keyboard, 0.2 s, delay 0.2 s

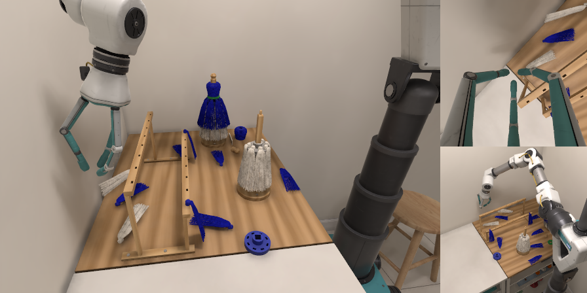R -255 292 429, -30 95 -11, 88 32 35, 22, tips 0 -18 200, 15 8 200, -15 9 200. Base. Camera 518, 0 49 87, 100 -1 0

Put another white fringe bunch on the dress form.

> a1 f40 s3 i2 e13 l2
